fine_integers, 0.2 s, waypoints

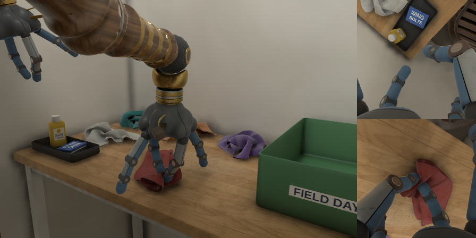R 370 -112 36, 3 8 -100, 38 92 9, 1, tips 0 -6 180, 117 0 177, 0 15 176, -119 0 176. L 319 300 257, 26 0 -97, -17 -98 -4, 41, tips 0 30 179, 146 0 158, 0 -30 179, -144 0 160. Base. Camera -181 -481 339, 83 50 -25, 52 -86 0
36973,-11150,3590,5992,30650,1361,86,0,-586,17962,11722,2,17665,-7,1460,17644,-11888,2,17572,31932,30034,25695,-30835,2736,-4040,4067,0,3004,17868,14578,6,15752,-8,-3023,17885,-14364,4,15973,0,0,0

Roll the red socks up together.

37318,-10953,4334,6486,30686,436,0,0,1940,16175,11632,2,17707,-19,-1466,15697,-11516,2,17666,31926,30036,25685,-30835,2736,-4045,4036,0,3015,17876,14577,6,15763,-8,-3038,17891,-14692,4,15651,3,17,3
